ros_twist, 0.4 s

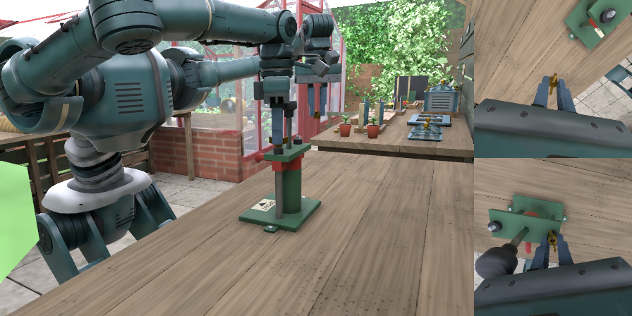R 430 42 989, 0 0 -100, 39 -92 0, 16. L 431 292 1014, 1 1 -100, -88 -47 -1, 16. Base. Camera 711 -589 1118, -50 83 -24, 86 51 -4

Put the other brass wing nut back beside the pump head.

right_twist: {linear: {x: 0.000, y: 0.000, z: 0.000}, angular: {x: 0.00, y: 0.01, z: -1.56}}
right_gripper: {position: 0.000}
left_twist: {linear: {x: 0.000, y: 0.000, z: 0.000}, angular: {x: 0.00, y: 0.00, z: 0.00}}
left_gripper: {position: 0.000}
cmd_vel: {linear: {x: 0.000, y: 0.000}, angular: {z: 0.000}}
